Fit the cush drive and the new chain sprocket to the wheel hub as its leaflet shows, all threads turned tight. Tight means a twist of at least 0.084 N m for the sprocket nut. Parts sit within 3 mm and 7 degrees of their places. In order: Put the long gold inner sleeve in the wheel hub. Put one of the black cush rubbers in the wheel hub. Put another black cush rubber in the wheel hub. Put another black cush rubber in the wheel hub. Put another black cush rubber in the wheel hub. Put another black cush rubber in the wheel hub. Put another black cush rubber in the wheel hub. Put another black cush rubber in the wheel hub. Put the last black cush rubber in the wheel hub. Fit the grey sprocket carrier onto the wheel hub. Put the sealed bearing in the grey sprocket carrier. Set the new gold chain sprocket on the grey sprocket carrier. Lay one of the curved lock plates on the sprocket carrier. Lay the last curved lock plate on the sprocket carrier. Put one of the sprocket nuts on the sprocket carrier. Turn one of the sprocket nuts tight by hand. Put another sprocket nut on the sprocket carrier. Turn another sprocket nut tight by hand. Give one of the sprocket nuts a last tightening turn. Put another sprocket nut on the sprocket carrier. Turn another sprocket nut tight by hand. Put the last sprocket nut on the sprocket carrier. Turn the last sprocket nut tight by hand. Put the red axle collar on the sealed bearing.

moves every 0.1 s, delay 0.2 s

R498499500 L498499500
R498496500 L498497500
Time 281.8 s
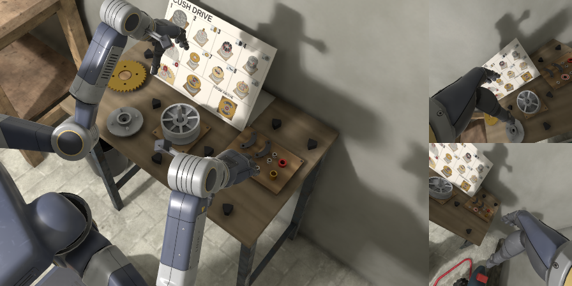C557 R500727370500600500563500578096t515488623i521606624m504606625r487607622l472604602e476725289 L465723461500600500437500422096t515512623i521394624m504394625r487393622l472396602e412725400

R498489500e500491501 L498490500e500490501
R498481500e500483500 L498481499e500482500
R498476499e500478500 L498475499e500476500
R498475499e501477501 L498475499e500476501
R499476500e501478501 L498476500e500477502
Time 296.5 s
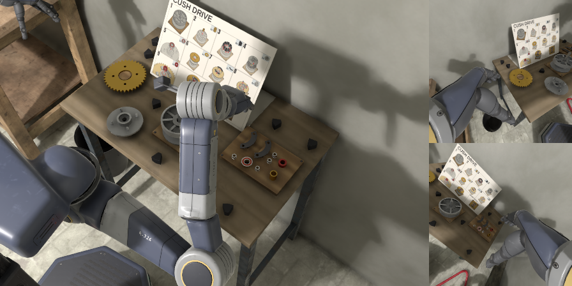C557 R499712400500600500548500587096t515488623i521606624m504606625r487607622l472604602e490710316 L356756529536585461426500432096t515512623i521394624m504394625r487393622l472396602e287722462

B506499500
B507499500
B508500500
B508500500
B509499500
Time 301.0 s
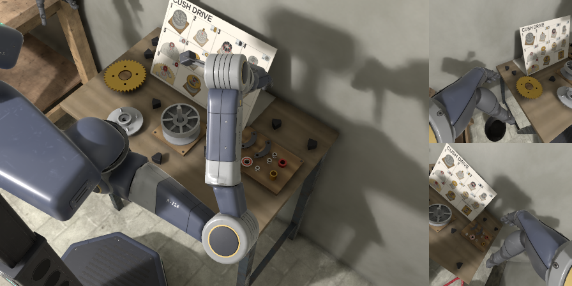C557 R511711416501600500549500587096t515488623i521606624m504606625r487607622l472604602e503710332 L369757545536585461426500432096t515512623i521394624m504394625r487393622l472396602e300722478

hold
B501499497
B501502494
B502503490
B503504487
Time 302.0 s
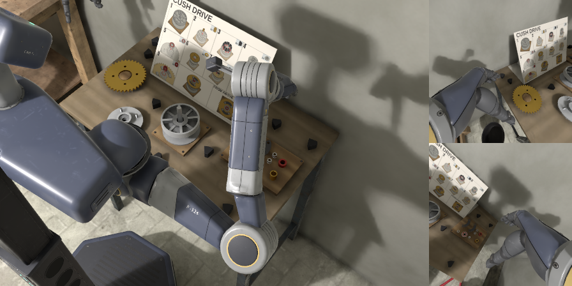C557 R524712410499600500553501585096t515488623i521606624m504606625r487607622l472604602e510710327 L388757548533585459422500437096t515512623i521394624m504394625r487393622l472396602e315722484

B502502493
B501500496
hold
hold
hold
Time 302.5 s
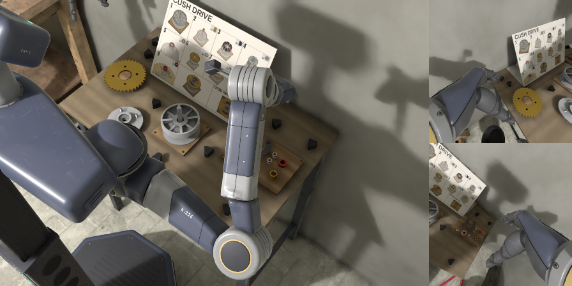C557 R523712407500600500556500583096t515488623i521606624m504606625r487607622l472604602e507710325 L392757549532585458421500439096t515512623i521394624m504394625r487393622l472396602e318722488

hold
hold
hold
hold
hold
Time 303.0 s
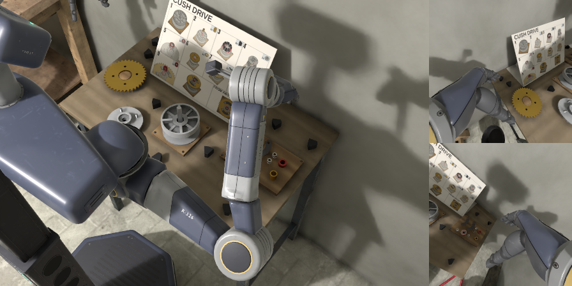C557 R523712407500600500556500583096t515488623i521606624m504606625r487607622l472604602e507710325 L392756549532585458421500439096t515512623i521394624m504394625r487393622l472396602e318722488

hold
hold
hold
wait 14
B503496500
B510488500
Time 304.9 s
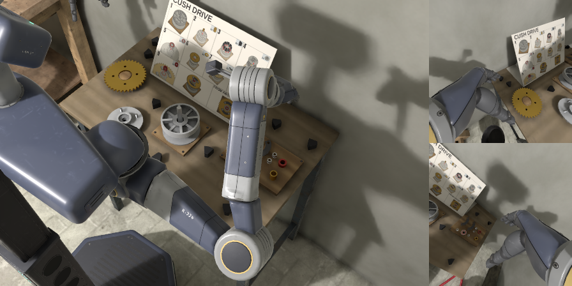C557 R524712407500600500556500583096t515488623i521606624m504606625r487607622l472604602e507710325 L393756549532585458421500439096t515512623i521394624m504394625r487393622l472396602e318722488

B514482500
B513483500
B507492497
B504503486
B506511468
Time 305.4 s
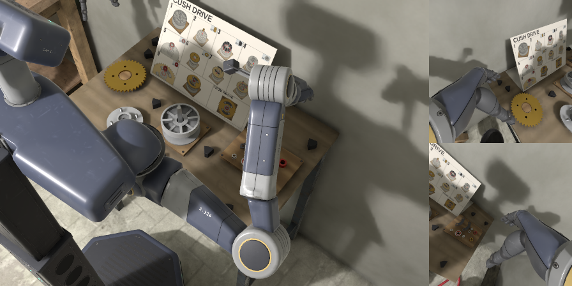C557 R534713408499600500556501583096t515488623i521606624m504606625r487607622l472604602e515710325 L402757550532585458421500439096t515512623i521394624m504394625r487393622l472396602e326722489

B510515453
B513517446
B513516448
B511512458
B506507475
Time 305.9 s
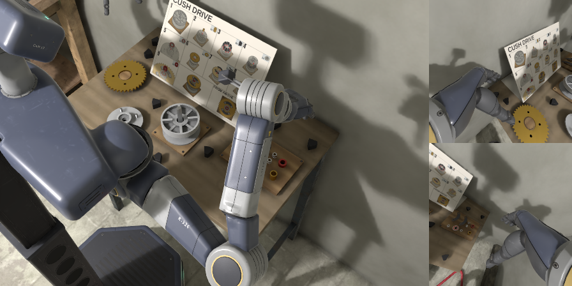C557 R531711396500600500568500574096t515488623i521606624m504606625r487607622l472604602e505710317 L422756555526585454413500452096t515512623i521394624m504394625r487393622l472396602e339722504

hold
hold
hold
hold
hold
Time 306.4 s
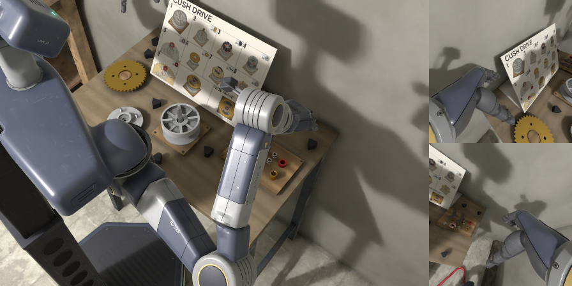C557 R531712390500600500572500569096t515488623i521606624m504606625r487607622l472604602e498710313 L433756556523585452410500457096t515512623i521394624m504394625r487393622l472396602e347722513

hold
hold
hold
R498499498
Li499500500m500507500r500502500
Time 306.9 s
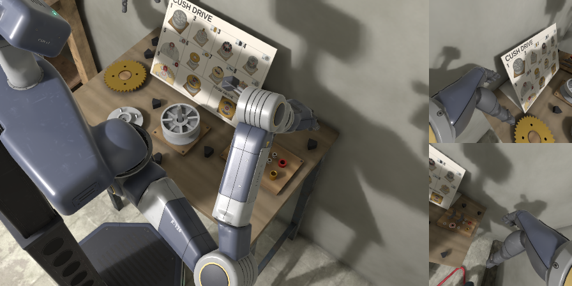C557 R532712391500600500572500569096t515488623i521606624m504606625r487607622l472604602e498710313 L433757557523585452410500457096t515512623i521394624m504394625r487393622l472396602e348722513

Li497500500m500533494r500520501l501508504
Li495500500m501555473r501552487l503537506
Li495500500m502551457r502562457l507561486
Lm502528461r502542447l506553460
Lr502514461l505527456
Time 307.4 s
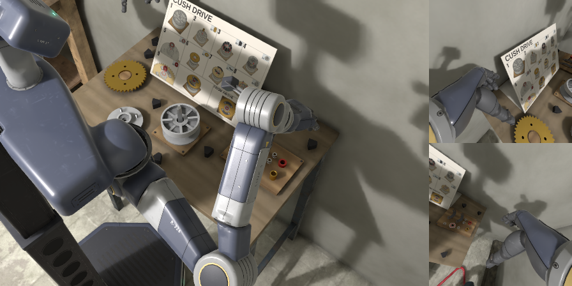C557 R532712391500600500572500569096t515488623i521606624m504606625r487607622l472604602e499710313 L433756557523585452410500457080t515512623i517395624m505440609r488432616l474421609e348722513

Lm500503492r501501487l501504474
Lm500500494r500500498l500500491
Lr500500498
Ll500500498
Ri498500500m500487500r500495501 Lr500500498l500500498
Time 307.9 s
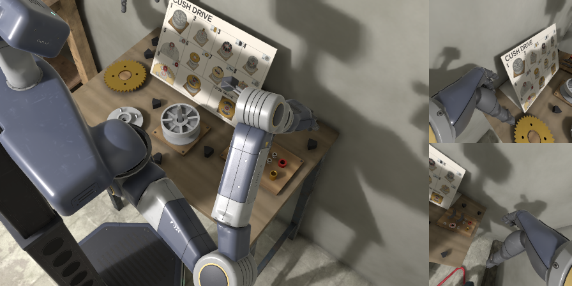C557 R531712391500600500572500569096t515488623i521606624m504606625r487607622l472604602e498710313 L433756557523585452410500457072t515512623i515395624m506457576r490460569l479461563e348722513

Ri496500500m500461491r500472499l501485506 Lr500500498
Ri495500500m501444468r501440477l505454502 Lr500500499l500500498
Rm502454454r502442452l507437477
Ri498500500m502477460r505467448l506453454
Rm501494479r503492468l504482458
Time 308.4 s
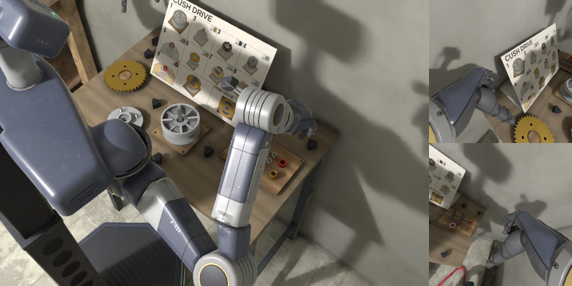C557 R531712391500600500572500569078t515488623i517605624m505556605r485558611l473571608e498710313 L433756557523585452410500457072t515512623i515395624m506456574r490460566l479461560e348722513

Rr500499492l500499479
Rr500500498l501500496
Rr499501498l501500497
hold
Rr500500498l500501498
hold
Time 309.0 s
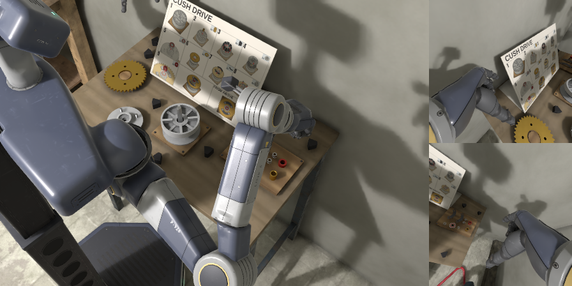C557 R532712391500600500572500569072t515488623i515606624m506543575r490540568l479538562e498710313 L433756557523585452410500457072t515512623i515395624m506456574r490460566l478461560e348722513

hold
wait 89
R500504502501500501500t500505501i500496501 L500505498t500495502i500511502
R501512507502499502500t500512501i500489501 L499513497500501500500t500488502i500517502
R503527511503498503500t500512501i500489501 L499528497t500489501i500516501
R504541514504498503500t500513500i500487500 L499542497500501500500t500488500i500511500
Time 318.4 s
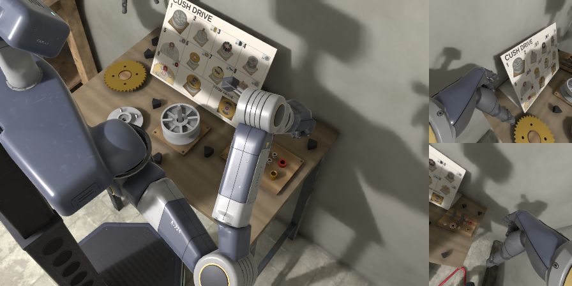C557 R532713392499600501572500569067t515491624i516603625m506543575r490540566l479539560e499710313 L433758556523585452410500457066t515510624i515401625m506456574r490460566l478461560e348723513

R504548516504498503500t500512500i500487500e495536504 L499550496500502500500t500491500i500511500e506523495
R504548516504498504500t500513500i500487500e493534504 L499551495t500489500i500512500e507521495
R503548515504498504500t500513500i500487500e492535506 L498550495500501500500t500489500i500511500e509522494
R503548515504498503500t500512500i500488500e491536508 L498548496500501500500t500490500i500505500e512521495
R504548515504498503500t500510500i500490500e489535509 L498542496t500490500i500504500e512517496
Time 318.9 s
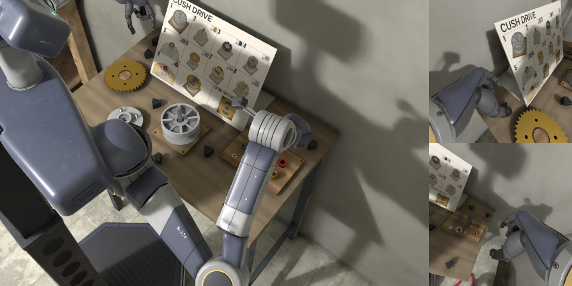C557 R534737400491599507569501572036t515511624i516581625m506543575r490540566l479539560e497727316 L433782555521585451408500460038t515491625i515422626m506456574r490460566l478461560e350733510

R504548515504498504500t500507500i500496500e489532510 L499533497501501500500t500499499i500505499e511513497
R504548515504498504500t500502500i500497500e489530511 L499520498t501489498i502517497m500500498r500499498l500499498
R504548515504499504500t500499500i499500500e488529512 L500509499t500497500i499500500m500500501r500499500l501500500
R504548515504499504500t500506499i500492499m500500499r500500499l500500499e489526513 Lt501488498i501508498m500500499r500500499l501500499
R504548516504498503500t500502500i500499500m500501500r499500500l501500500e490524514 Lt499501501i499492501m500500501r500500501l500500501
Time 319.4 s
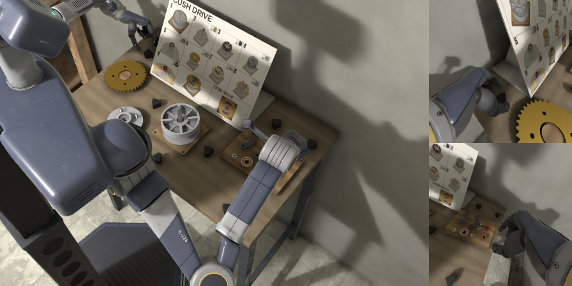C557 R536763410483598514566500575019t515523624i516571625m506543574r490540566l479539560e492745321 L432801554520585451408500461018t516479624i516436624m506456573r490460565l478461559e355742508

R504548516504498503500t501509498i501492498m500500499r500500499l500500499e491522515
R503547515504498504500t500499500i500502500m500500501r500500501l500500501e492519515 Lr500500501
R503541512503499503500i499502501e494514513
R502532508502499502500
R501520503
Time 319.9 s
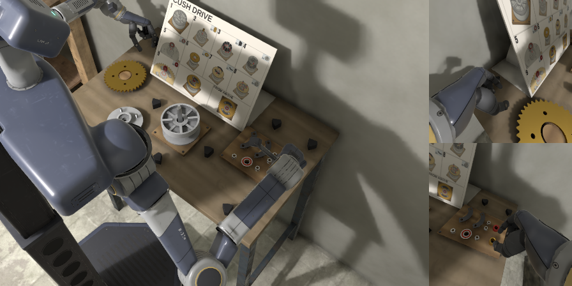C557 R538790419475595520563500577012t516527623i516566624m506543574r490540566l479539559e486757329 L433801554520585451408500461021t515478625i515429625m506456574r490460566l478461560e356742508

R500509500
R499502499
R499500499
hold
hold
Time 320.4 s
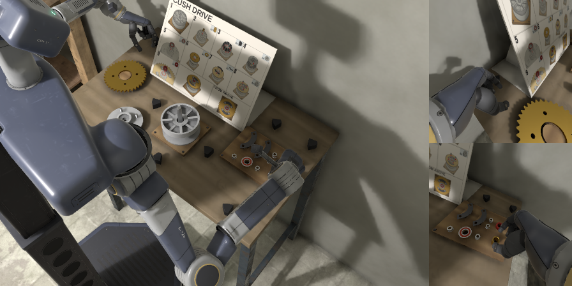C557 R539798420474594521563500578016t515525624i515569626m506543575r490540566l479539560e485761332 L433801554520585451408500461021t515478625i515428625m506456574r490460566l478461560e356742508

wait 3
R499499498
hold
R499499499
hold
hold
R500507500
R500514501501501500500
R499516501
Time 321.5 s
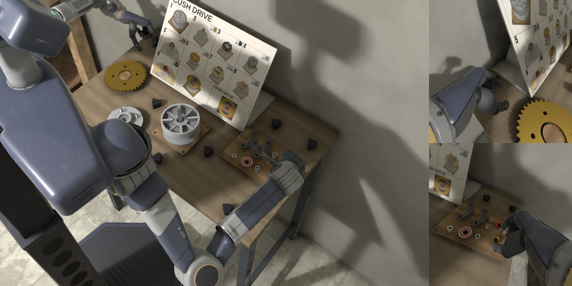C557 R539797420474594521563500578016t515525624i515569626m506543575r490540566l479539560e485761331 L433801554520585451408500461021t515478625i515428625m506456574r490460566l478461560e356742508

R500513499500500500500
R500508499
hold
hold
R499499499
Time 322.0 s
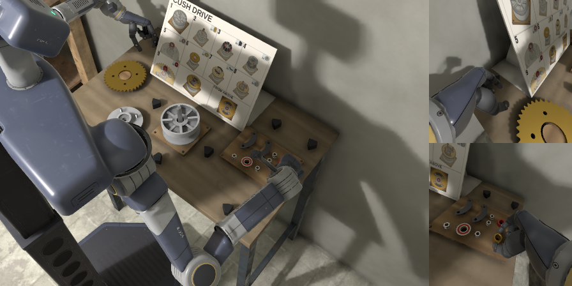C557 R539804421474594522563500577016t515525624i515569626m506543575r490540566l479539560e483763333 L433801554520585451408500461021t515478625i515428625m506456574r490460566l478461560e356742508

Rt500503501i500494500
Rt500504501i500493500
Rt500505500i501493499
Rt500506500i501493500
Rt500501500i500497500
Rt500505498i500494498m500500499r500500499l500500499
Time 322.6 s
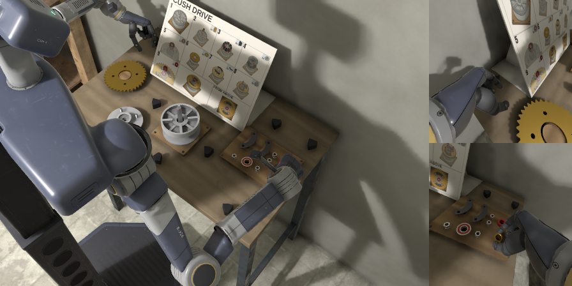C557 R539804421474594522563500578010t515528625i516563626m506543575r490540566l479539560e482763333 L433801554520585451408500461021t515478625i515428625m506456574r490460566l478461560e356742508

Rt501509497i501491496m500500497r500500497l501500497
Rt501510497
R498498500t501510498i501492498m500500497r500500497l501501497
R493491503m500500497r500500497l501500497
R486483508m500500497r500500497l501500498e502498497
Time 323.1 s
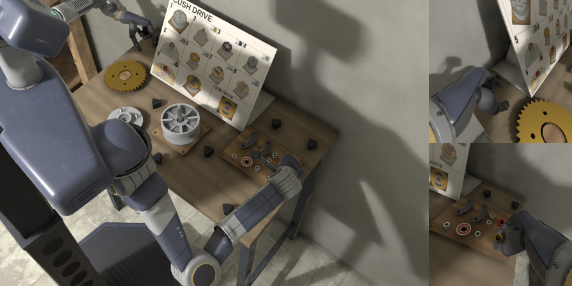C557 R539804421474594522563500578008t515529624i515561625m506544572r490540564l479539557e482763333 L433801554520585451408500461021t515478625i515428625m506456574r490460566l478461560e356742508

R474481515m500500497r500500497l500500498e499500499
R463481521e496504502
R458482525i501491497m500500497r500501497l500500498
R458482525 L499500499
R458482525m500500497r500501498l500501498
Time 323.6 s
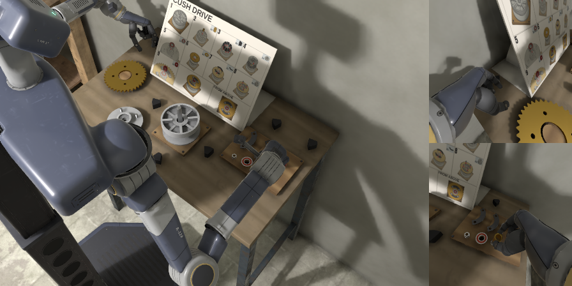C557 R526796429474594522563500577008t515530624i515562626m506544568r490540560l479540554e481764333 L433801554520585451408500461021t515478625i515428625m506456574r490460566l478461560e356742508

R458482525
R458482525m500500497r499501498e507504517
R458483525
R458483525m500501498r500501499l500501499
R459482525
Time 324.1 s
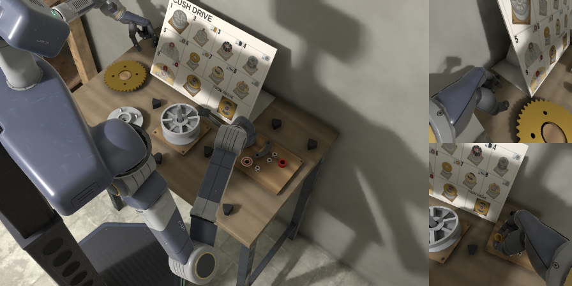C557 R503786443474594522563500577008t515529625i515561625m507544564r490541557l478541552e481768340 L432801554520585451408500461021t515478625i515428625m506456574r490460566l478461560e356742508

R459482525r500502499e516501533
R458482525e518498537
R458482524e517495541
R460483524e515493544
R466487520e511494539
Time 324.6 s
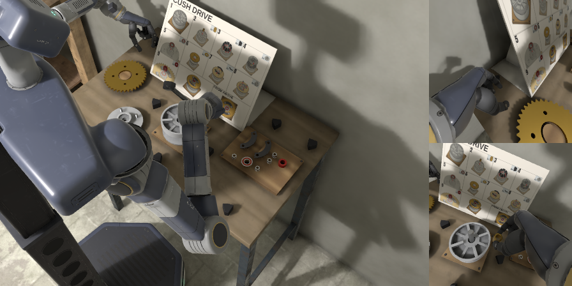C557 R481777458474594522563500577009t515529625i515561625m507545563r490543556l478542551e488769356 L432801554520585451408500461021t515478625i515428625m506456574r490460566l478461560e356742508

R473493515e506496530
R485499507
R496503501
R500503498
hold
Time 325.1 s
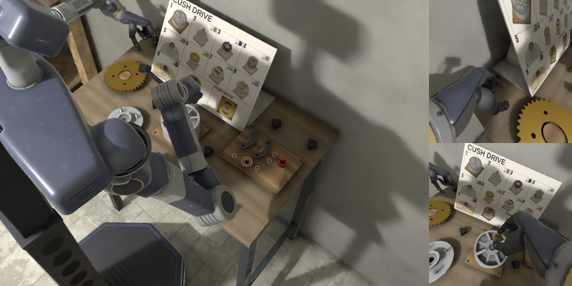C557 R467773467474594522563500577009t515529625i515561625m507545563r490543556l478542551e493766374 L432801554521585451408500461021t515478625i515428625m506456574r490460566l478461560e356742508

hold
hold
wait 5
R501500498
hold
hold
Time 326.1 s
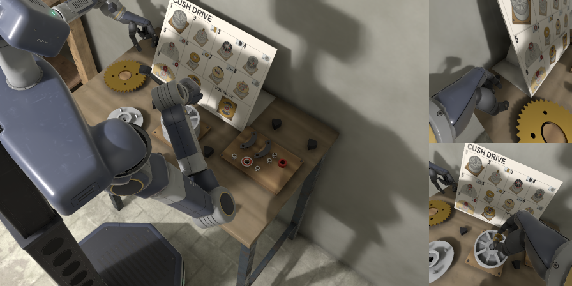C557 R467773466474594522563500578009t515529625i515561625m507545563r490543556l478542551e493767373 L432801554520585451408500461021t515478625i515428625m506456574r490460566l478461560e356742508

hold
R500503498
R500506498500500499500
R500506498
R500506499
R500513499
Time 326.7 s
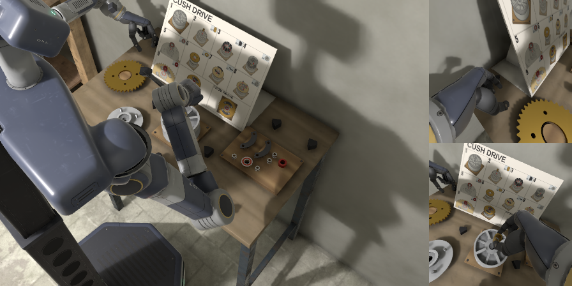C557 R467775466474594522563500578009t515529625i515561625m507545563r490543556l478542551e492768372 L432801554520585451408500461021t515478625i515428625m506456574r490460566l478461560e356742508

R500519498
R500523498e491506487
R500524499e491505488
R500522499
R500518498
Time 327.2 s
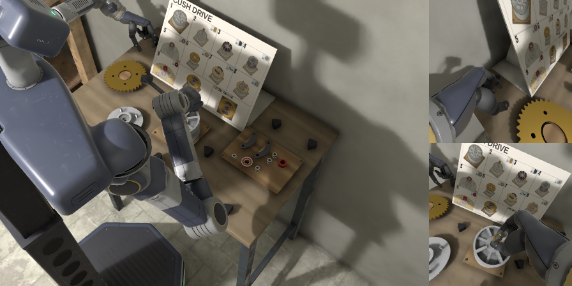C557 R467783466475594521563499578009t515529625i515561625m507545563r490543556l478542551e488771367 L432801554521585451408500461021t515478625i515428625m506456574r490460566l478461560e356742508

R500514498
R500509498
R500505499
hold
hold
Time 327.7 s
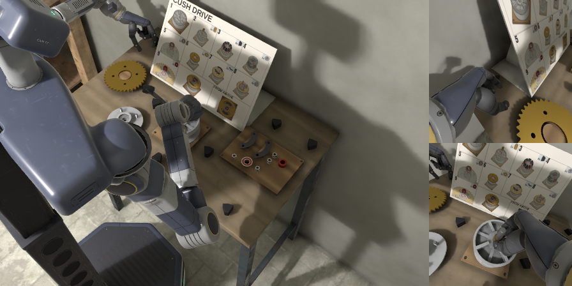C557 R467793466474594522563499578009t515529625i515561625m507545563r490543556l478542551e483773363 L432801554520585451408500461021t515478625i515428625m506456574r490460566l478461560e356742508

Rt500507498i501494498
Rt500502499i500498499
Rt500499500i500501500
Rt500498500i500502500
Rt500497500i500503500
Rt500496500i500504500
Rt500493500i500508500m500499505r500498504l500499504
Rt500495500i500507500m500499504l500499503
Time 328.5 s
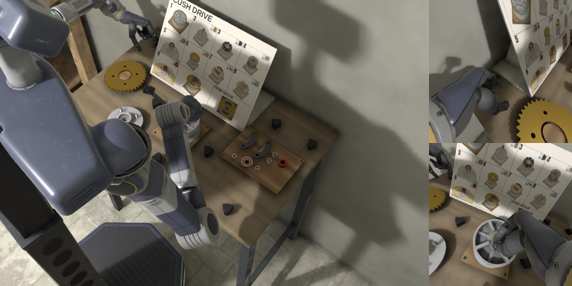C557 R467793466475594522563499578013t515526624i515564625m507545563r490543556l478542551e483773363 L432801554520585451408500461021t515478625i515428625m506456574r490460566l478461560e356742508

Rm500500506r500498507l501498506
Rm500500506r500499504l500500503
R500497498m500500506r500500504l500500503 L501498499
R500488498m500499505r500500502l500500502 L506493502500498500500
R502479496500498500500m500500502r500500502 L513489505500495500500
